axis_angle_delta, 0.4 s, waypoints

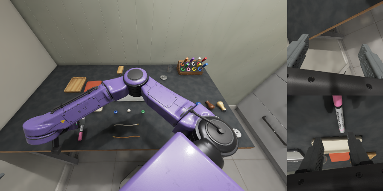R 506 56 914, 45 -24 -86, 46 89 -1, 46. L 474 327 995, 50 -23 -84, -85 -28 -43, 94. Base. Head -40 50. Camera 109 -49 1415, 49 -41 -77, -64 -77 0

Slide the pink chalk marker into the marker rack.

right position: -2.1 2.8 -6.6; rotation: 0.79 0.62 -0.05 0.9
left position: 0.0 -0.1 0.0
base: 0.0 0.0 0.0
head: 0.1 0.0
